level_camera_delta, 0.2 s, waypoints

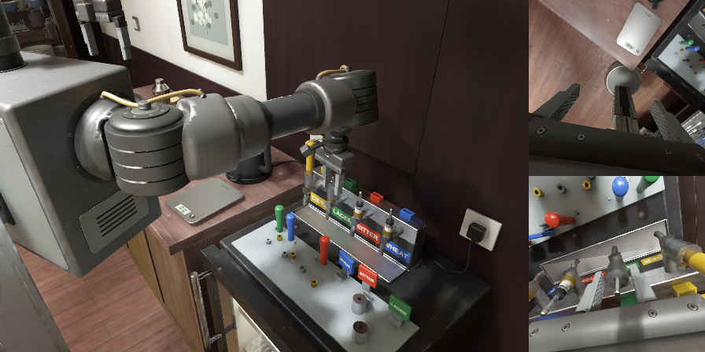R 168 595 888, 0 100 0, -51 0 86, 40. L -386 207 932, 0 100 0, 87 0 -50, 110. Base. Camera 766, -2 53 85, 100 4 0

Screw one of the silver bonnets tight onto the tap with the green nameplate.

R501498502501455501500 L500500500 B500500500
